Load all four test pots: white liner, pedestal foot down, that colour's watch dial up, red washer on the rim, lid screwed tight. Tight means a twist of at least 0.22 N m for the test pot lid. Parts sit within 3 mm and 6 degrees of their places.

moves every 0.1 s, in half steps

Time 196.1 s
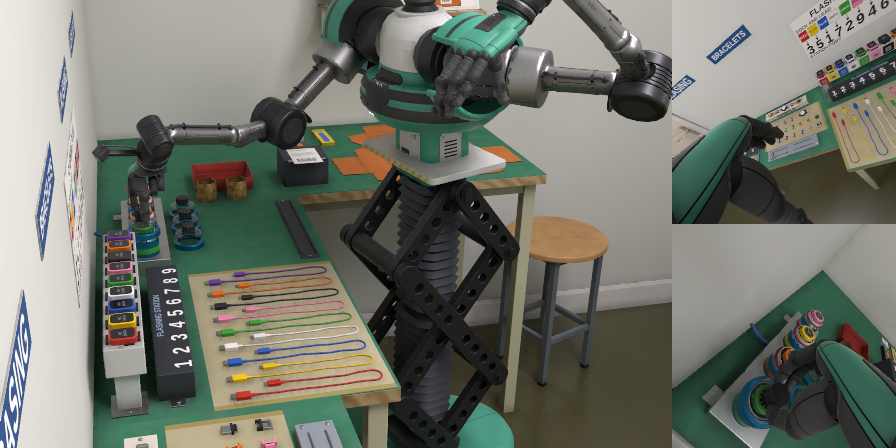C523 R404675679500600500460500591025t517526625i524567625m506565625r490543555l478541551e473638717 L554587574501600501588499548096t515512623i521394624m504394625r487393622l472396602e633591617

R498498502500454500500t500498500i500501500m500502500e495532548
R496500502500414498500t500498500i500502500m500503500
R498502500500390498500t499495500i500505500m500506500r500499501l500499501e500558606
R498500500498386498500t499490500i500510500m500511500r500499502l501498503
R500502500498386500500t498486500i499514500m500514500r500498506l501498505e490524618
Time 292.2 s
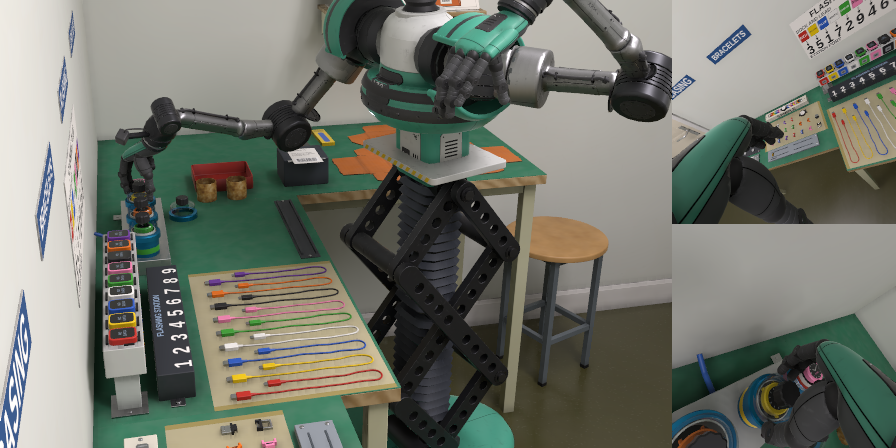C523 R392680723500600500427500569058t515509624i524582626m506583625r490542556l478541551e475653761 L554587574501600501588499548096t515512623i521394624m504394625r487393622l472396602e633591617

R502500500498386500500i500501500r500499502l500499502e523490611
R502500498498384500500t501500500r500497503l500499504
R502500498498384500500t501501500r500498506l500499503
R500498500498386500500t501502500l501499505
R500498502496386500500r500500503
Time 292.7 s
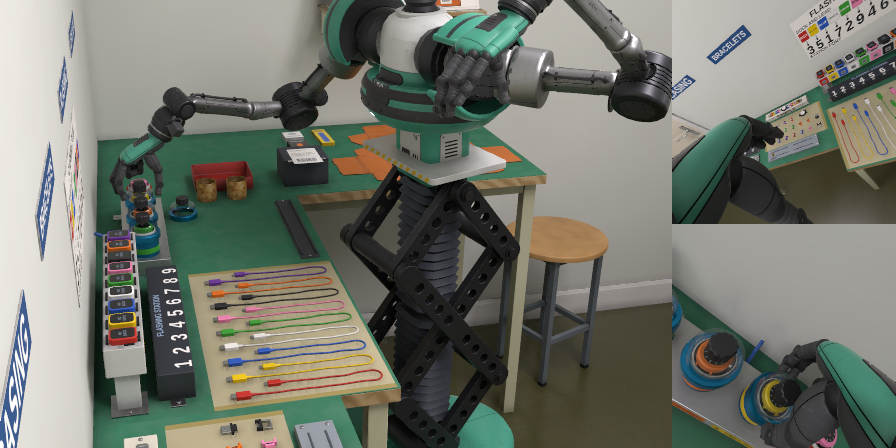C523 R393680722501600502406501465061t515508624i524584626m506585625r490540561l478540555e478646785 L554587575501600501588499548096t515512623i521394624m504394625r487393622l472396602e633591617

R500498502496386498500t500501500r500500502l501499504
R498498502496386500500r500500502l500500502
R498496502496386500500r500500502
R498498500498386500500r500500502l500500501
R500496498498392500500
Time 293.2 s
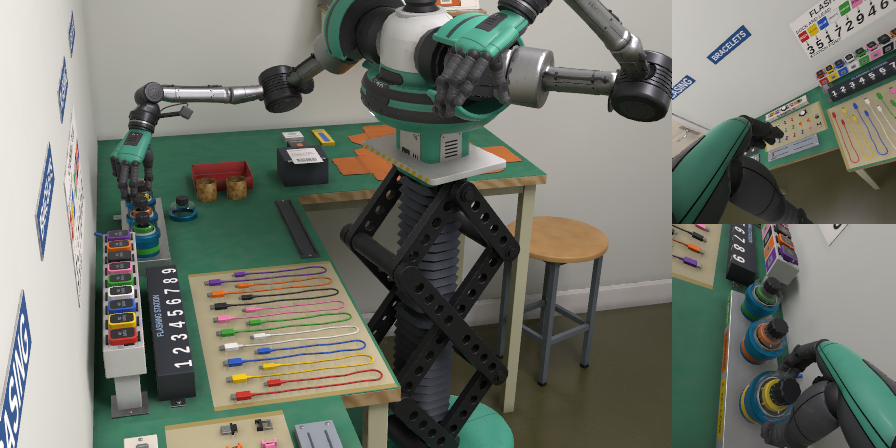C523 R393680723500600501470501405060t515509624i524585626m506585625r490540564l479539559e468637785 L554587575501600501588499548096t515512623i521394624m504394625r487393622l472396602e633591617

R500496496496430500500i500499500m500499500
hold
R502500502500496500500
hold
Rt500503500i500498500m500497500
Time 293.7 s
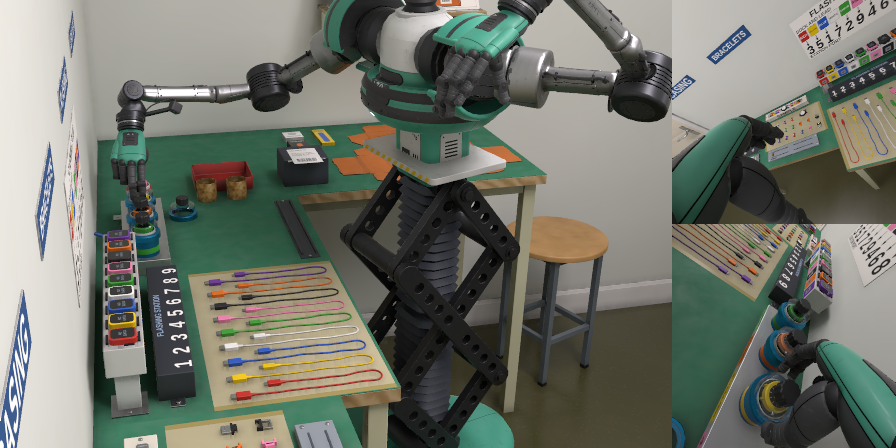C523 R393680723500600500511500401060t515509624i524584626m506584625r490540565l479539560e463634779 L554587575501600501588499548096t515512623i521394624m504394625r487393622l472396602e633591617

Rt500505500i500495500m500495500
Rm501500500
Rt500504500i499500500m500501500
R500500500500508500500t500505499i499498499m500497499
R498502500500544500500t501516498i499492499m500490498r500501498l500500498
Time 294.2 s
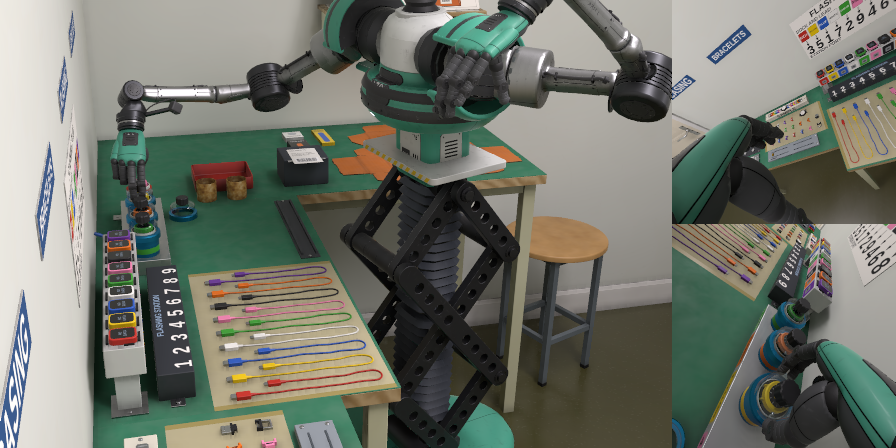C523 R393680723500600500509500400055t515513624i524582625m506583625r490540565l479539560e463635779 L554587575501600501588499548096t515512623i521394624m504394625r487393622l472396602e633591617

R498502500502586500500t502526495i499486498m500485497r500500497l501500497
R500500502502608500500t502529494i499485498e559524558
R500500500500614500500t501529494i498484498m499485497r500500497l501501497
R498502500500614500500r500500497
R498502500500614502500l500500498
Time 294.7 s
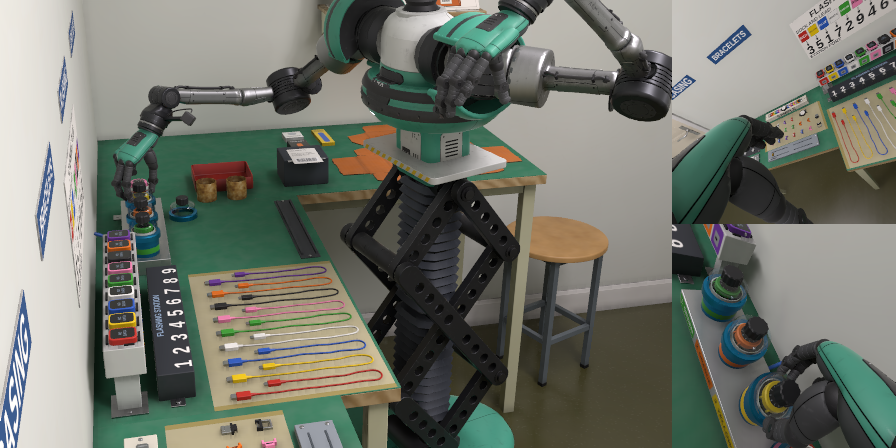C523 R393680723501600501436501423051t515514624i524580625m506581625r490540562l479540556e475640790 L554587575501600501588499548096t515512623i521394624m504394625r487393622l472396602e633591617

R498502500500614502500r500500497l500500498e522544464
R498502500500614500500
R498502502502614500500t502530493r500501497l500501498
R498502502502614500500
R498502502502614500500
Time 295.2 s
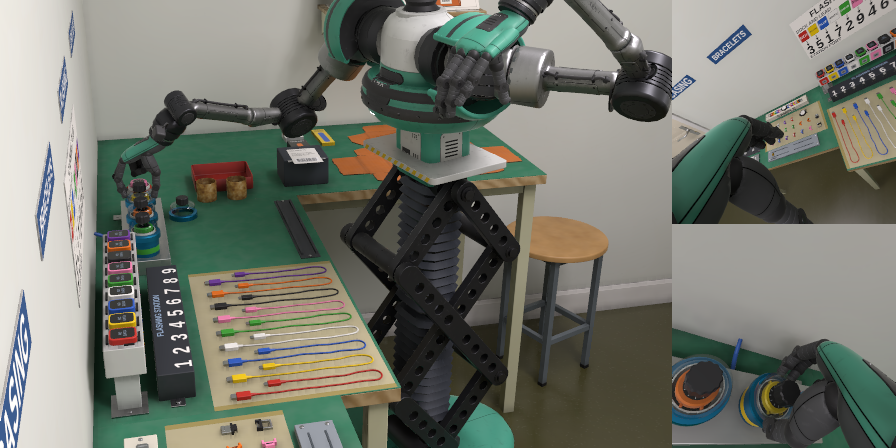C523 R393680722500600499403500523051t515514624i524580625m506580625r491541557l479541553e477651775 L554587575501600501588499548096t515512623i521394624m504394625r487393622l472396602e633591617

R498500502502614498500r499501499l500501498
R498500502502614498500
R500500502502606498500e464478398
R500498502504568500500r500502499
R500498502502528500500
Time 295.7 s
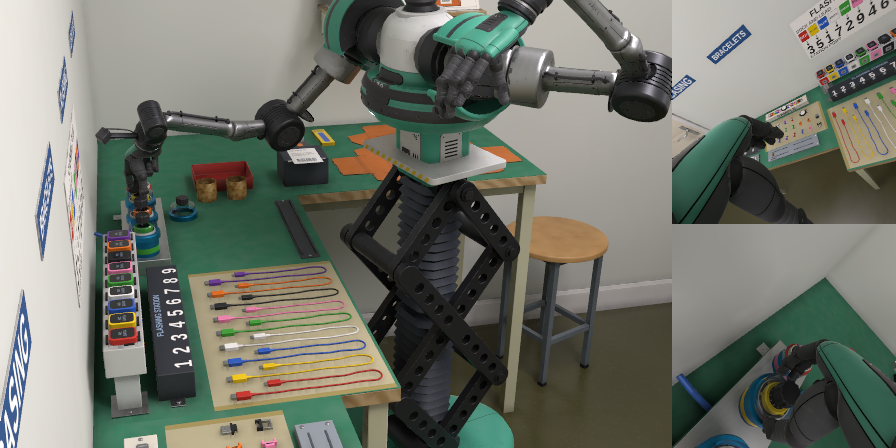C523 R392680723500600499454501589051t515513624i524579625m505580625r490542556l478542551e471649750 L554587574501600501588499548096t515512623i521394624m504394625r487393622l472396602e633591617

hold
hold
Rt502523496i499489499m501490498
Rt500508500i500496500m500497500
Rt500499500i500501500m500501500
R500500502500492498500t500499500i500501500
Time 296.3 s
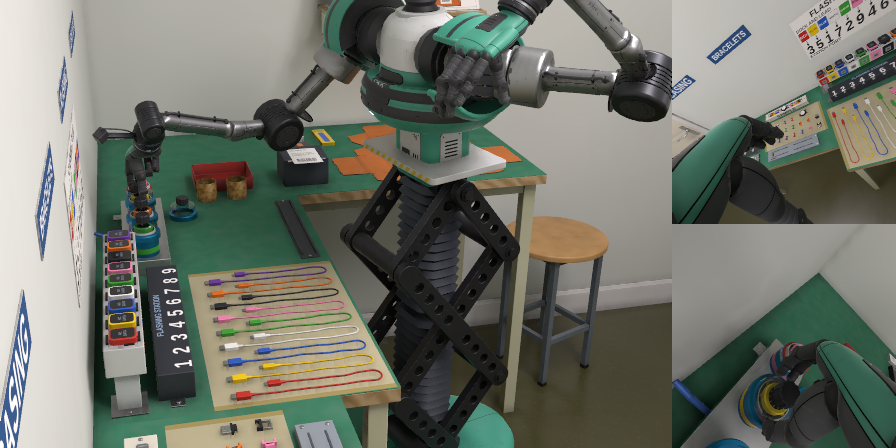C523 R392680723500600499459500591055t515511625i524580625m506581626r490543556l478542551e470649749 L554587575501600501588499548096t515512623i521394624m504394625r487393622l472396602e633591617

R500500500500454498500t500499500i500502500m500502500
R500502500500414500500t500499500i500503500m500503500
R502502502500392500500t499497500i500504500m500504500
R504500502498386500500i500502500m500502500e529500615
R504500500498384500500
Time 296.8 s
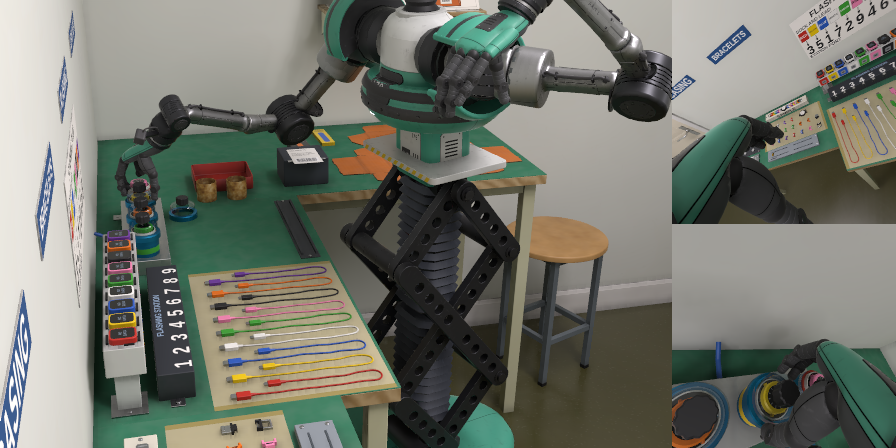C523 R393680723501600500406501535061t515508625i524584625m506584625r490543556l478542551e476652768 L554587575501600501588499548096t515512623i521394624m504394625r487393622l472396602e633591617

R502500498498384500500r500499502l500499501
R502500498498384500500t500501500r500498506l501498505
R500496500498386500500r500499504l500499504
R500496500496386500500t500502500r500499503l500499503
R500498502496386500500r500500502l500500502
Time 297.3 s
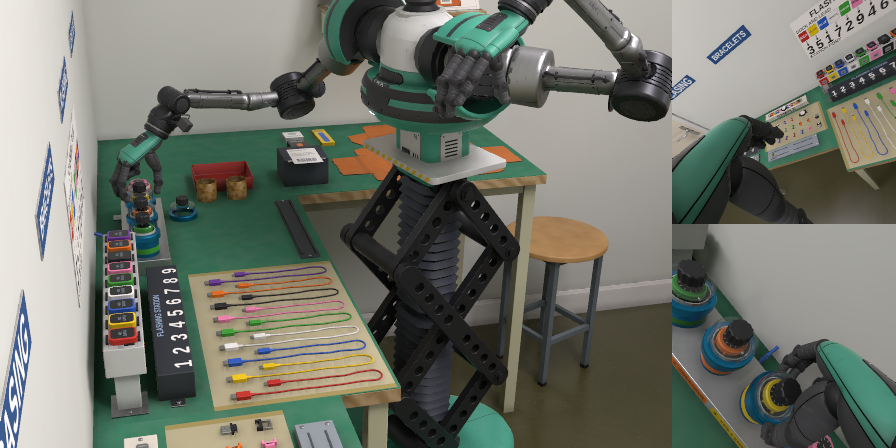C523 R393681723501600502415502447061t515508625i524584625m506584625r490541560l478540555e477642789 L554587575501600501588499548096t515512623i521394624m504394625r487393622l472396602e633591617

R498498502496386500500
R498496500496386500500r500500502l501500502
R500496498496386500500i499499500m501499500r500500502
R500496498498392500500
R500496498498430500500r500499501l500500501
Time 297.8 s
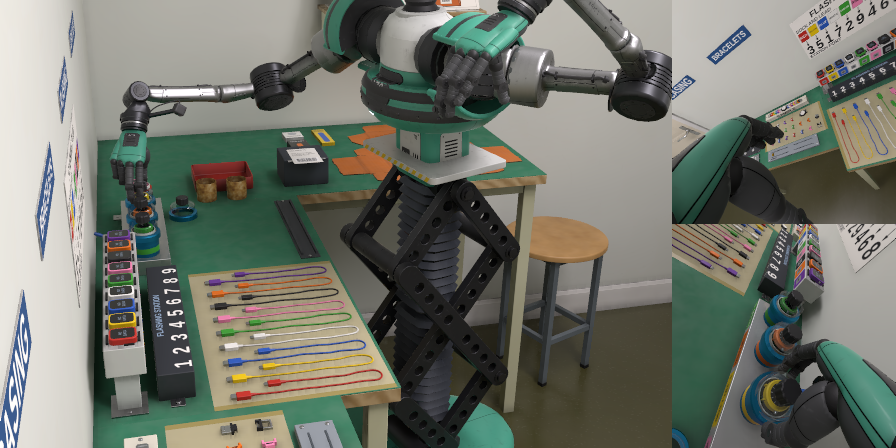C523 R393680723500600501506501400060t515509625i523584625m506584626r490541564l479540557e465635782 L554587575501600501588499548096t515512623i521394624m504394625r487393622l472396602e633591617

R500498498498472500500i500499500r500499501
Rr500499501l500500501
Rr500500501l500500501
Rt500502500i500497500m500497500r500500502l501499502
Rt500504500i500495500m500495500
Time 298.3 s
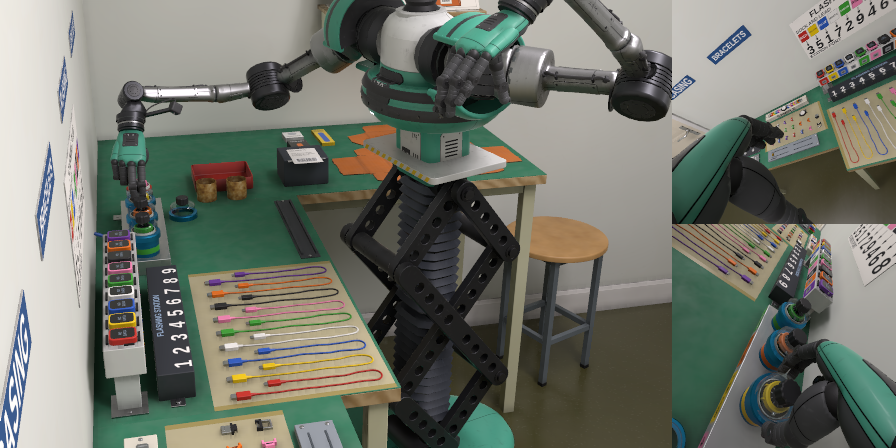C523 R393680723500600500511500401059t515510625i523583625m507583626r490540565l479539559e462634779 L554587575501600501588499548096t515512623i521394624m504394625r487393622l472396602e633591617

Rt500504500m500495500
Rt500504500i500501500m500500499
R500500502500508500500t501505500i500498500m500497499l500501499
R500500502502544500500t501516498i499492499m499492498r500500497l500500498
R498500502502586500500t502526495i499486498m499486497l500500497
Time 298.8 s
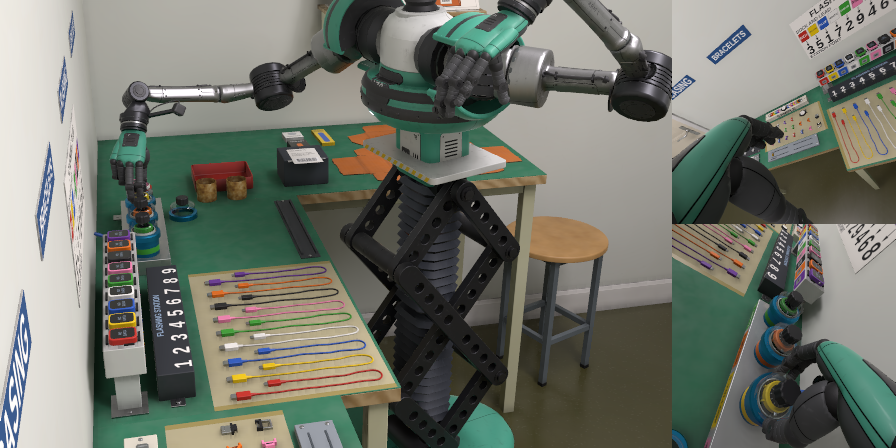C523 R393680723500600501490501400052t515514624i524581625m506581625r490540565l479539559e464635782 L554587575501600501588499548096t515512623i521394624m504394625r487393622l472396602e633591617

R498500502500606500500t502528494i499485498m499484497r500500497l501500497
R498500502500610502500t501528494i499483498m500483497r500500497e550518547
R498500500500608502500r500500497l501501497
R498500500500608502500r500500497
R498502500500610500500m499484496r500500497l500500498
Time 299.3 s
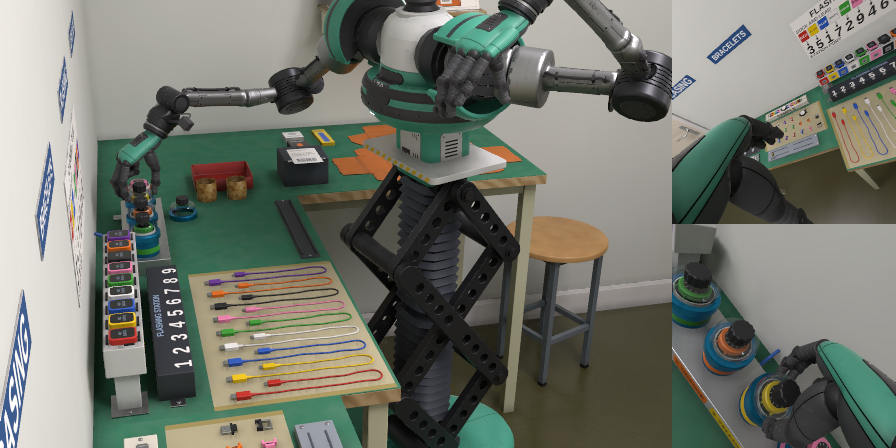C523 R393680722500600500418500443051t515514625i525580626m507580625r490540561l479540555e476640791 L554587575501600501588499548096t515512623i521394624m504394625r487393622l472396602e633591617

R498502502500612500500t501529493r500500497l500500498
R498502502502614500500
R498502502502614500500
R498500502502614500500r499501499l500501499
R498500504502614500500
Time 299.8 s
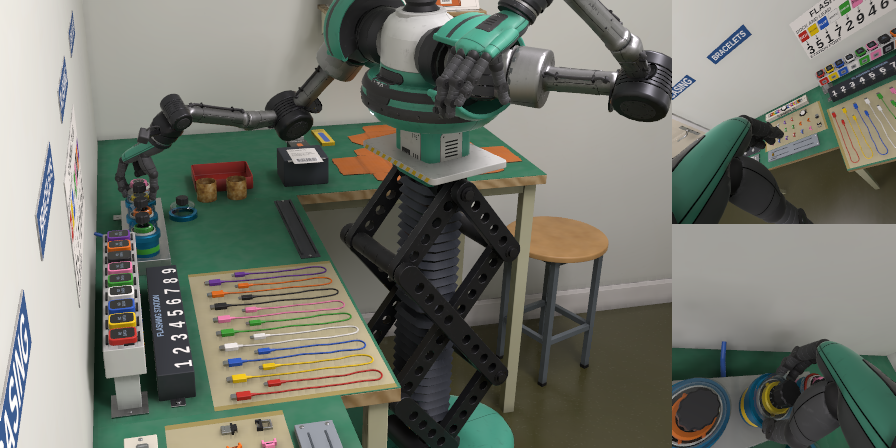C523 R392681723500600499412501548051t515513624i524579626m506580625r490540558l479540552e475650772 L554587575501600501588499548096t515512623i521394624m504394625r487393622l472396602e633591617

R500500504502614500500
R500498502502610500500i498486498m500486497r500501499l500501499
R502498502502576500500
R502498502502534500500
Rr500501499
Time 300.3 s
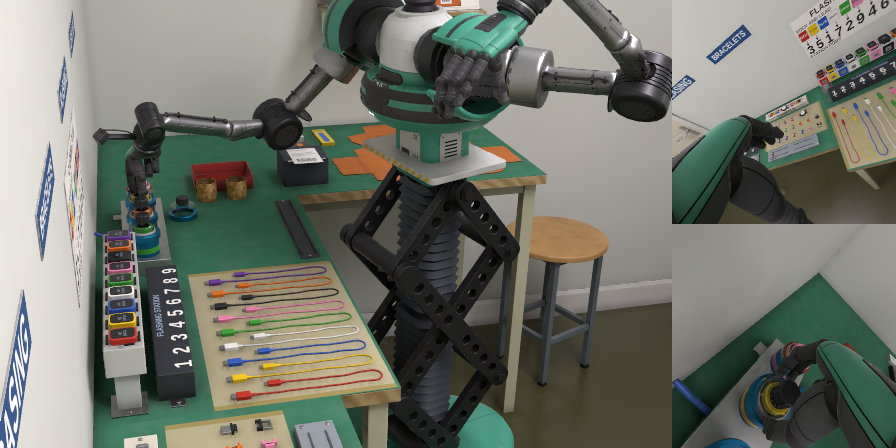C523 R392681723500600500460500591051t515513624i524579626m507580625r490541557l478541551e470649750 L554587574501600501588499548096t515512623i521394624m504394625r487393622l472396602e633591617

hold
R500498502t502526495i498488498m499488497
Rt500511499i499495499m500495499
Rt500499500i500501500m500501500r500499500
Rt500499500
R500498502500496500500t500499500i500502500m500502500
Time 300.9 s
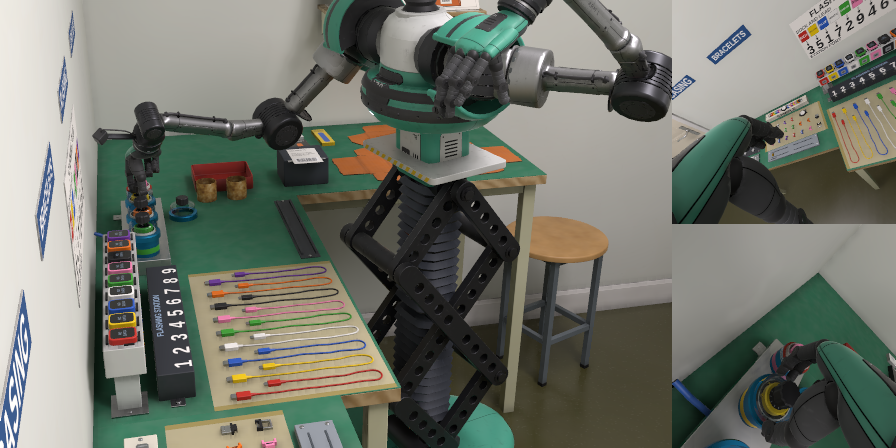C523 R392681723500600500460500592054t515511624i524580626m507581626r490542556l478541551e470649750 L554587575501600501588499548096t515512623i521394624m504394625r487393622l472396602e633591617

R500500500500462498500t500499500i500502500m500502500
R500502500500420498500t500497500i500504500m500504500r500500501l500500501e522516581
R502502502498394500500m500502500r500499502l501498503
R504500502498386500500t500499500r500499506l501498505
R504498500498384500500t500501500l500499503
